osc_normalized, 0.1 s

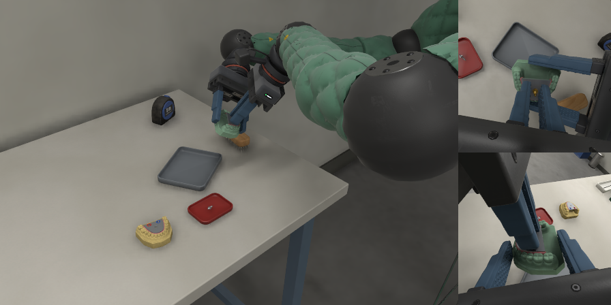R 782 -59 125, -2 85 -52, 79 33 52, 60. L 765 -55 145, 57 -1 -82, 14 -98 10, 12. Camera 676 803 629, 10 -82 -56, -99 -13 2

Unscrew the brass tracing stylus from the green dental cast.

[0.000, 0.000, 0.000, 0.000, 0.000, 0.000, 0.09, 0.000, 0.000, 0.000, 0.165, -0.005, -0.239, 0.77]
